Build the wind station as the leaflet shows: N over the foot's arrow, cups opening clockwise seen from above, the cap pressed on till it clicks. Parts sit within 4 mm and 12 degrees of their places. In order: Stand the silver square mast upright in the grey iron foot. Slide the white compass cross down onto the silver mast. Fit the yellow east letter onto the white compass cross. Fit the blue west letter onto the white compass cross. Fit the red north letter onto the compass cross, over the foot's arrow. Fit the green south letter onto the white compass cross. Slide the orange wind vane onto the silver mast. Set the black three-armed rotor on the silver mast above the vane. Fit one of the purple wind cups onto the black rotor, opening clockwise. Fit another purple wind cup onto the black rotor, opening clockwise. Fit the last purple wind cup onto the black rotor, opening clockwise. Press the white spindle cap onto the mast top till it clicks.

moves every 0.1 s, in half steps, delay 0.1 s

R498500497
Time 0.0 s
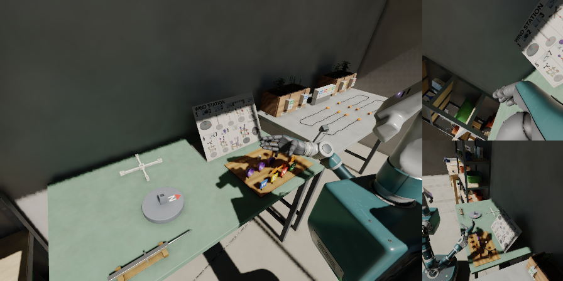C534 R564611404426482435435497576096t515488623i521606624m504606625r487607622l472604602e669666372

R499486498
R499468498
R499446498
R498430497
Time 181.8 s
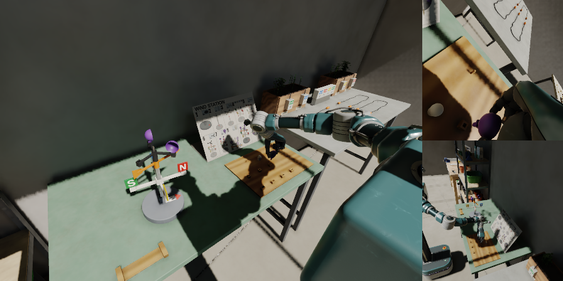C534 R578650444512597481582502557024t515518624i515571626m506544569r490541561l479540555e611577385

R487468489500490500500
R474458483500482500500
R461454477500476500500
R451450471500470500500
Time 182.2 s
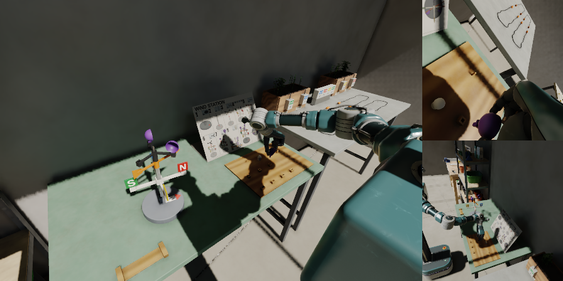C534 R573643441514597482574502567024t515518624i515571626m506544569r490541561l479540555e614574386

R444448468500466500500
R440446465500462500500t501506499i501494499m500500499r500500499l500501499e499478505
R441448463498460501500e499478505
R442450464498460501500e500478504
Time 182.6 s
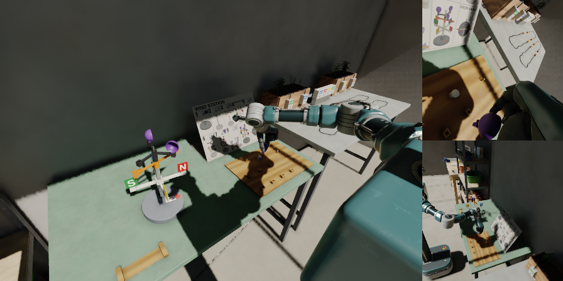C534 R562633435518597486556501583024t515519624i515571626m506544568r490541561l479540555e614571386

R445454465500460500500
R446456467500460500500
R446458467500460500500
R447460468498460501500
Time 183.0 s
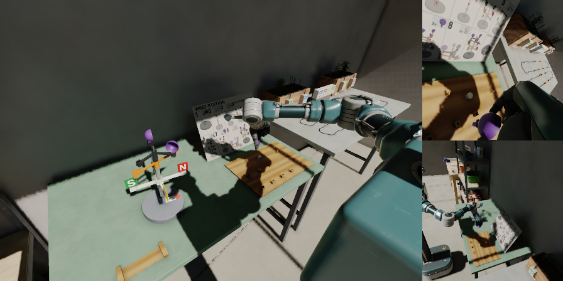C534 R549622428522597493526501596024t515519624i515571626m507544568r490541560l479541555e613567387

R447460468498460501500
R449462467500460500500
R449462467500460500500
R450464469500460500500e493482504
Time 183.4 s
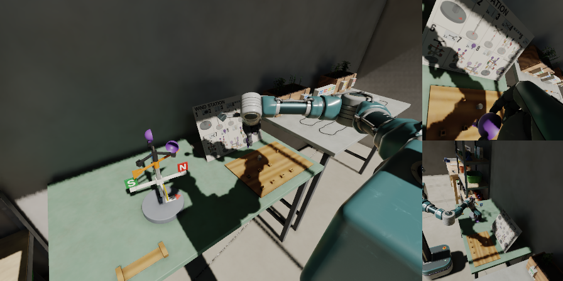C534 R539615421523597499497502600024t515519624i515571626m507544568r490541560l479541555e611564388

R450464469498460501500e493482504
R451464468498460501500e490486503
R452466470500460500500e490486503
R452466470500460500500
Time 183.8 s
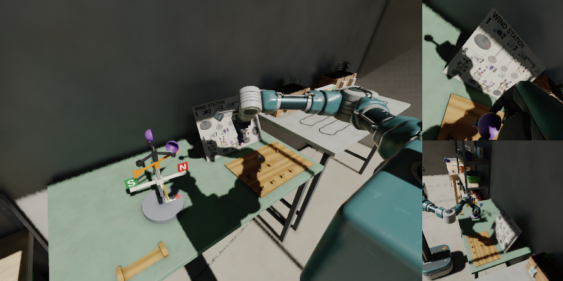C534 R528607416522597506468502595024t515519624i515571626m507544568r490541560l479541554e609561389

R451468468500460500500
R452466470498460501500
R454468469498460501500
R452468470500460500500
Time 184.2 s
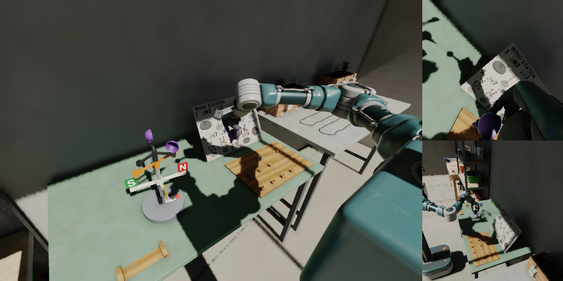C534 R518600410520597512442502581024t515519624i515571626m507544568r490541560l479541554e606558390

R451470468500460500500
R452470470500460500500
R452470470498460501500e483484503
R452468470498460501500
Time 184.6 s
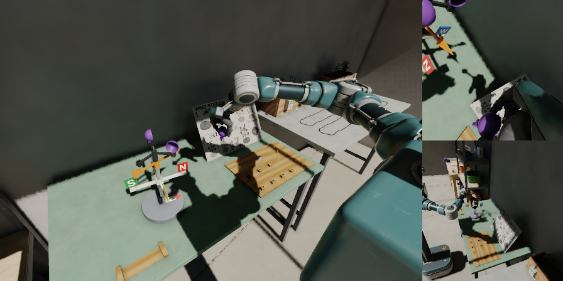C534 R509595405517597517423502563024t515519624i515571626m507544568r490541560l479541554e603557390

R452470470500460500500
R451472468501460502500
R451472468499460503500
R451470468498460501500
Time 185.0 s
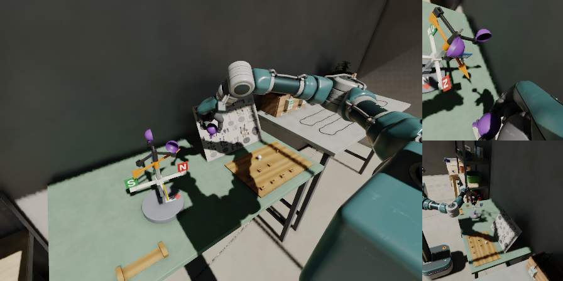C534 R497588398510597521406502535024t515519624i515571626m507544568r490541560l479541555e597554391

R451472468500460500500t499505500r499501499
R449472467500460500500
R449474467500460500500
R449474467500458500500e457492497
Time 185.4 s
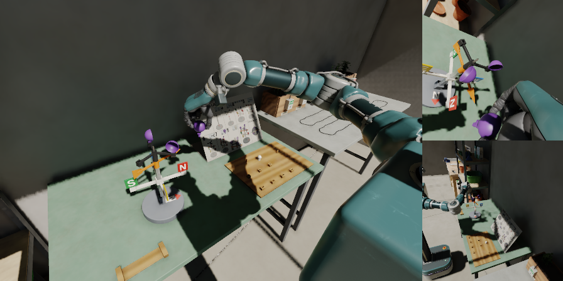C534 R487582392504597523400502506024t514518625i515570626m507544568r490542560l478541554e588552391

R448474466500458500500t501507499
R445476465498460501500
R445478465498460501500
R442478464500460500500
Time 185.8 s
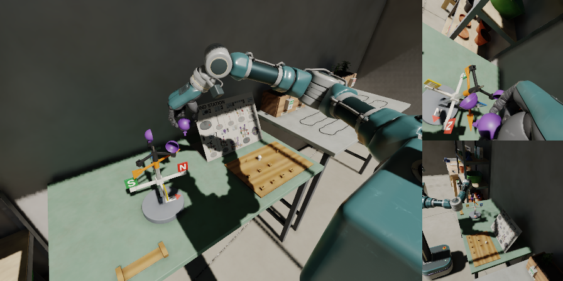C534 R475577386497597522403502476024t515519625i515570626m507544568r490542560l478541554e578551390

R441480463500460500500
R438482462501460502500
R436484461501460502500e429490477
R435490459500460500500
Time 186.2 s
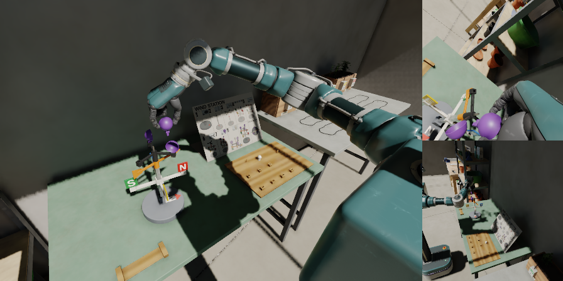C534 R463574379491597521412502452024t515519625i515571626m507544568r490542560l478541554e567551387

R432496459500460500500
R436510461500464500500
R442522464501466502500
R456534472501470502500
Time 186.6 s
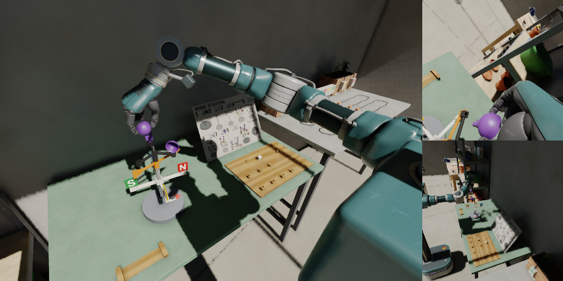C534 R449575371486597518429502430024t515519625i515571626m507544568r490542560l478541554e551550380

R469542479500474500500
R482546485500480500500
R490542492501482502500
R498536497500488500500
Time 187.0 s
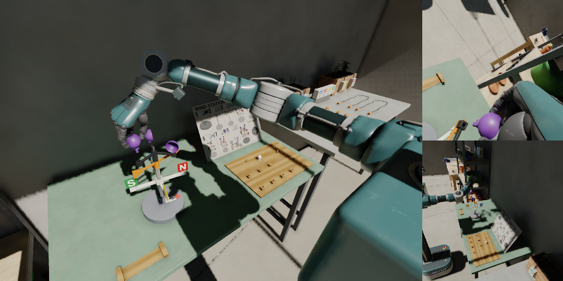C534 R443585368482597515444502418024t515519625i515571626m507544568r490542560l478541554e541556374

R500528496500494500500
R500516496
R501506497
hold
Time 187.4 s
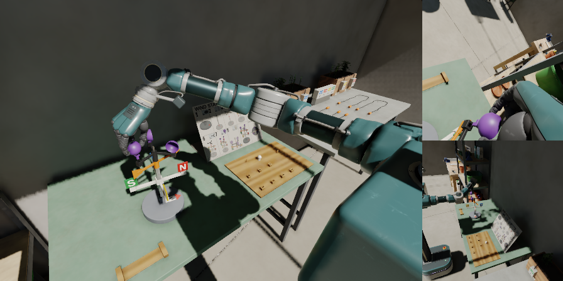C534 R443589367482597514446502416024t515519625i515571626m507544568r490542560l478541554e540558373

hold
R503504498
R503510498497498499500
R502512499
R500510496
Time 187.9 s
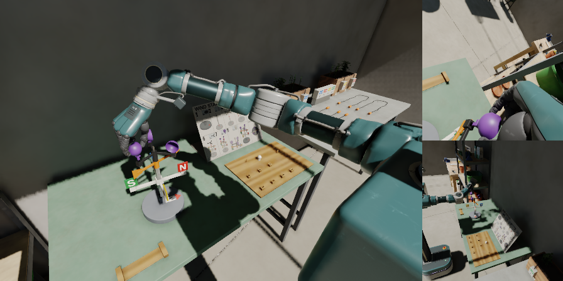C534 R443590368482597513446502416024t515519625i515570626m507544568r490542560l478541554e541559373

R500510496
R501510497
R502510499
R501510497500502500500e503500501
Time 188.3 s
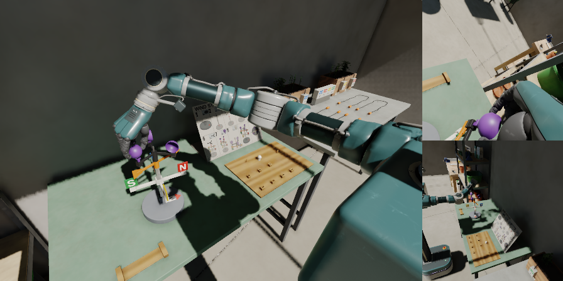C534 R443592367482598513447501415024t515519625i515571626m507544568r490542560l478541554e541560373

R501508497
R499504498501502502500
hold
hold
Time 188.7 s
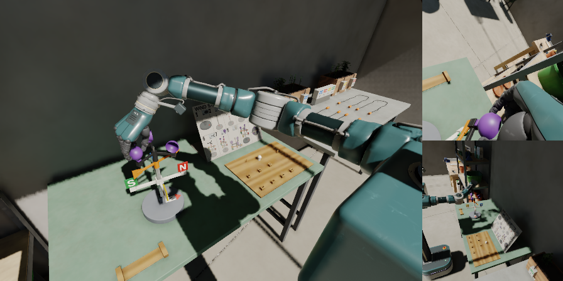C534 R443594368482597513446501416024t515519625i515571626m507544568r490542560l478541554e541560374

hold
Rt500503500i500497500
Rt501500500i500499500
Rt500499500i500501500
Rt500498500i500502500
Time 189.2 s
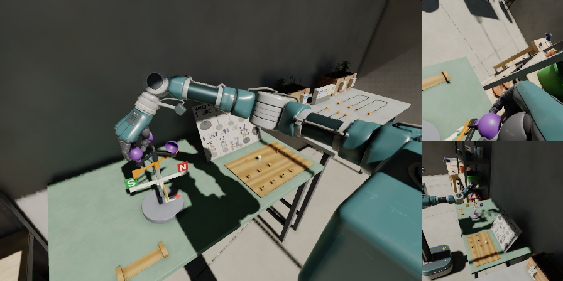C534 R443594368481597513445501416025t515518625i515571626m507544568r490542560l478541554e541560374

Rt499498500i500502500
Rt500497500i500503500
Rt500493500i500509500m500500503r500500502l500500502
Rt500496500m500500504
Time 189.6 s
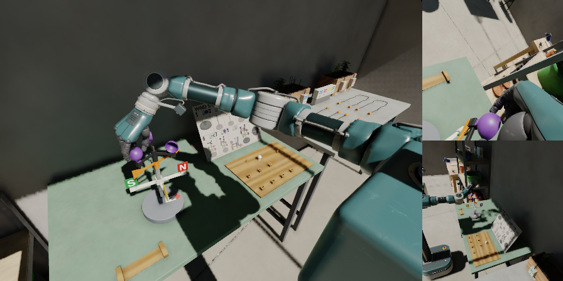C534 R443594368481597513445501416028t515516625i515574626m507544568r490542560l478541554e541560374

Rm500500505
Rr500500502l500500502
R505494493m500500502r500500502
R514484487r500500502
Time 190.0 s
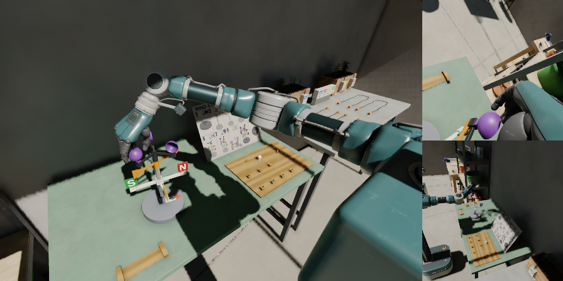C534 R443594368481597513445501416036t515512625i515582626m506544573r490542562l478541556e541560374

R520476483t500501500m500500501r500500502
R524472481l501499501
R519478484r500499501
R509488492r500499501
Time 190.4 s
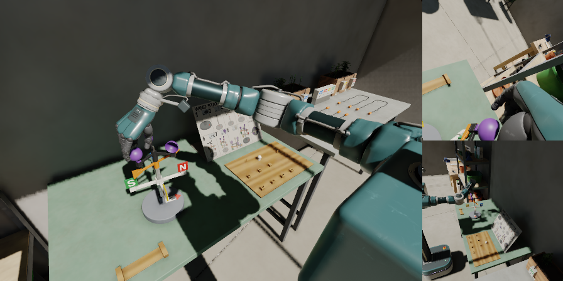C534 R446590365481597513445501416036t515512625i515582626m506544574r490542565l478540558e545559376

Rl500499501
Rr500499501
hold
Rt500499500i500501500m500500501
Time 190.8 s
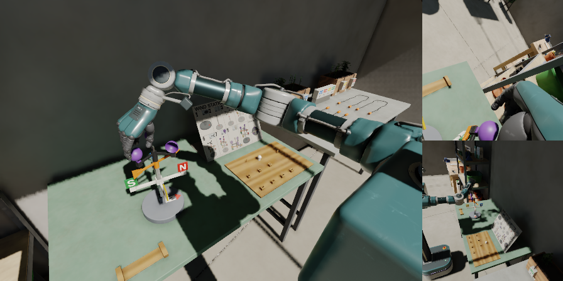C534 R447588364481597513445501416036t515512625i515582626m506544574r490540566l478539559e546559377

Rt500494501i502507501m499501512l501500500
Rt500486501i505515501m498513534
Rt500480499i506517500m499543548
Rt500482497i506516497m501557538
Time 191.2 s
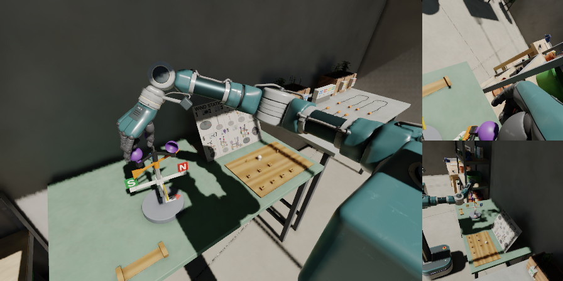C534 R447588364481597513445501416053t515503626i518593627m505548597r490540566l479539559e546559377

Ri505510497m502549517
hold
Rm500510499
hold
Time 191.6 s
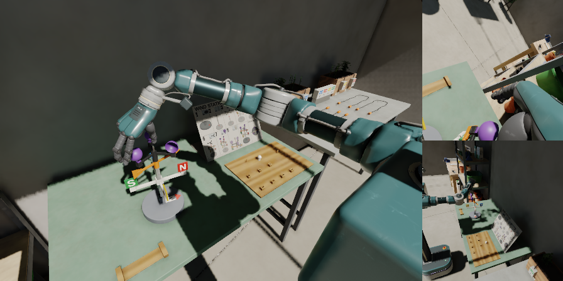C534 R447588364481597513445501416096t515488623i524602626m506604625r490540566l479539559e546559377

hold
Rm500501500
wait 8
R503484498502504499500t500511502i500497500m500494500
R508468502502508499500t500517502i500491500m500489500
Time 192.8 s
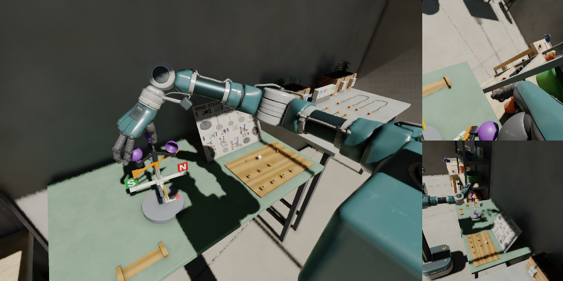C534 R448587364482597514445501417096t515490623i524601626m506605625r490540566l479539559e546558377

R521460513501510502500t500517501m500488500
R538462526501514502500t500512500m500488500
R558474540502520503500t500511500i500494499m500488500e565488536
R571486551502524503500t500513500i500490500m500488500
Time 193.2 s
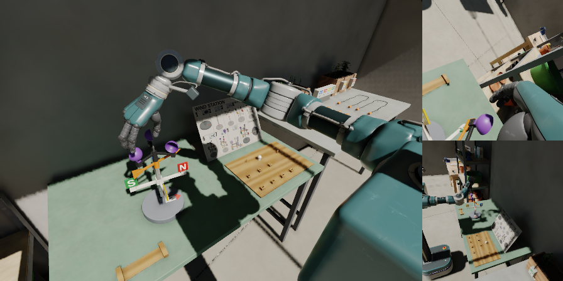C534 R453580369482597516438501422070t515507624i524592626m506592625r490540566l479539559e550556380

R583502558502526503500t500513500i500489500m500488500
R586512561502528503500i500489500m500488500
R586520561504532502500t500502500i500489500m500490500
R584526560504534502500t500501500i500495500m500495500
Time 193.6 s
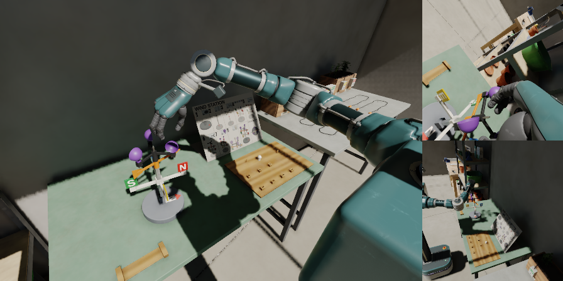C534 R473582384483596522421500438041t515521624i523577626m506575625r490540566l479539559e576558389

R583530558504536502500t500501500i500494500m500497500e599510512
R583534558505536501500t500504499i500498499r500500499l500500499
R583536558505536501500t500501500i500497500r501500500l500500501
R580540558505538501500r500501500l500500501
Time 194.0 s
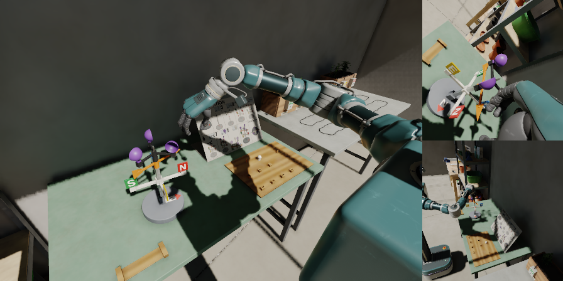C534 R491589397488595528408500461035t515523624i523572625m506572625r490540566l479539559e597561391

R580540558505538501500r500500501l500500501
R579542556505538501500
R579544556507538500500
R577546557507540500500
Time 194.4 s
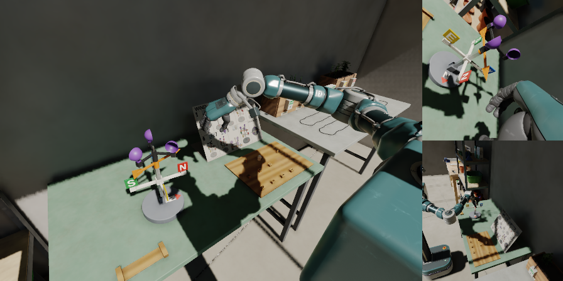C534 R506597408494594534401500484035t515522624i523572626m506572625r490540567l478539560e610563389

R577548557507540500500e558506480
R576550555506538499500e555504479
R574550556506538499500
R573552554506538499500
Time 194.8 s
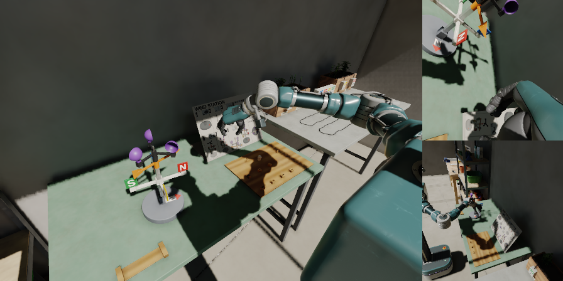C534 R523607421505593538401500513035t515522624i523572626m506572625r490540567l478539560e623565384

R573554554506538499500
R573558554506538499500
R571560554506536499500
R571560554508534498500
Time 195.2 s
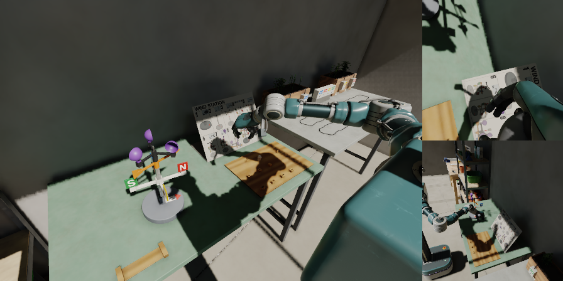C534 R539619434516591538408499540035t515522624i523572626m506572625r490540567l478539560e630568381

R570562552507532496500
R566564550505530497500
R558564545503528498500e499512498
R551562540503526498500e495516499
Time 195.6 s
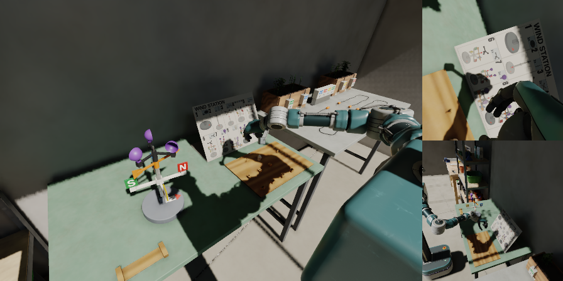C534 R555635446527589536421499562035t515522624i523572626m506572625r490540567l478539560e633572378

R542558533505522497500e490522499
R535556524503516498500
R524552518503514498500
R517546513503512498500
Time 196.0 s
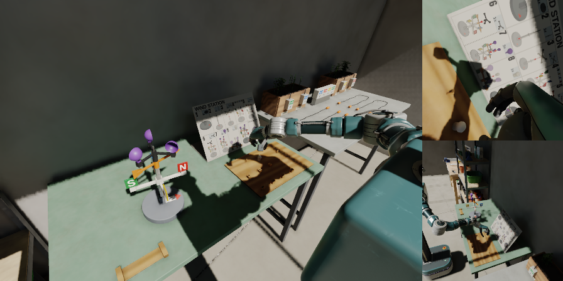C534 R562646452532589534429499571035t515522624i523572626m506572625r490540567l478539560e632575378

R510538506502506499500
R506528503
R503516501
hold
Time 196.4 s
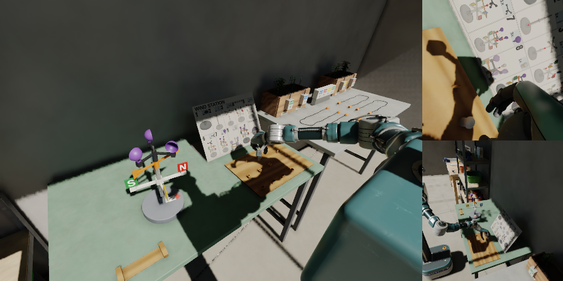C534 R564654454534588533432499574035t515522624i523572626m506572625r490540567l478539560e629579378

hold
hold
hold
R498514497
R498530497499498503500
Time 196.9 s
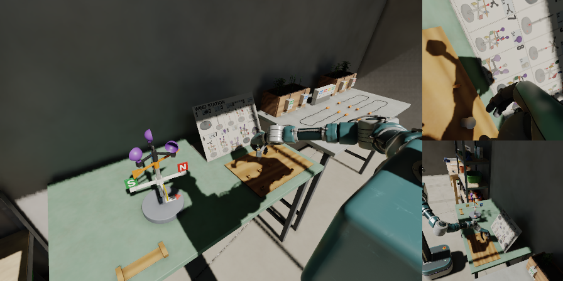C534 R564654454534588533432499574035t515522624i523572626m506572625r490540567l478539560e629580378

R499538498
R504534502
R503530501
R504522500
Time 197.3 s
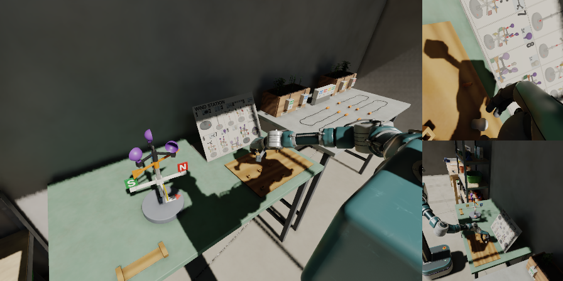C534 R565663455533589533432498573035t515522624i523572626m506572625r490540567l478539560e627584377

R503510498500500500500
hold
R499498498
R499498498t500503500i500496500m500497500
Rt500505500i500494500m500495500
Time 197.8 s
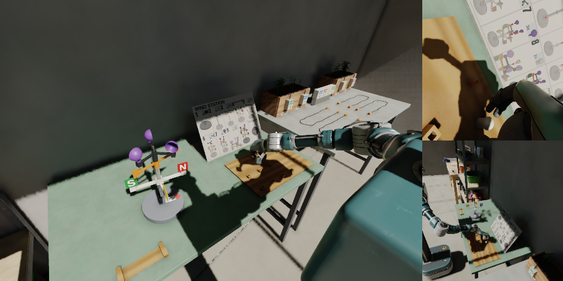C534 R565664455533589533432498573035t515522624i523572626m506572625r490540567l478539560e626585377

Rt500505500i500494500
Rt500505500i500494500m500495500
Rt500505500i500494500m500495500
Rt500505500i500494500m500495500
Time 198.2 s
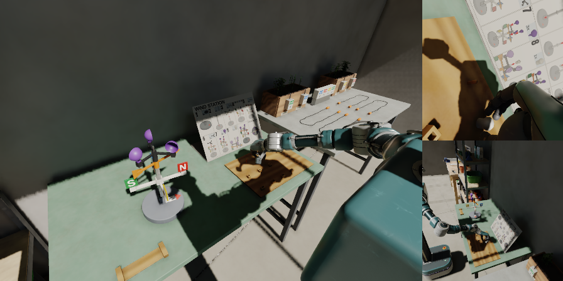C534 R565664455533589533432498573021t515528624i524563626m506565625r490540567l478539560e626585377

Rt500504500i500493500m500495500
Rt500500499i500498499m500495500
Rt500499500i500499499m500495500
Rm500495500
